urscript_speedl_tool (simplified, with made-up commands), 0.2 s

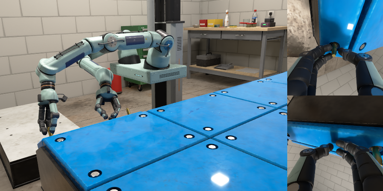R -186 446 1203, 16 56 -82, 92 22 33, 6, tips 0 -16 177, 15 11 175, -15 14 178. L -416 434 1026, 12 85 -52, 68 -45 -58, 17, tips 0 21 177, 15 -19 178, -15 -18 178. Camera 483, -1 28 96, 100 3 0

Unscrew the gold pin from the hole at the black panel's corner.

right: speedl(in_tool([0.000, 0.000, 0.000, 0.00, 0.00, 0.00]), a=5)
right: rq_move(208)
right: set_thumb([0.000, 0.000, 0.000])
right: set_index([0.000, 0.000, 0.000])
right: set_middle([0.000, 0.000, 0.000])
left: speedl(in_tool([0.000, -0.002, 0.000, 0.01, -0.02, 1.55]), a=5)
left: rq_move(227)
left: set_thumb([0.000, 0.000, 0.000])
left: set_index([0.000, 0.000, 0.000])
left: set_middle([0.000, 0.000, 0.000])
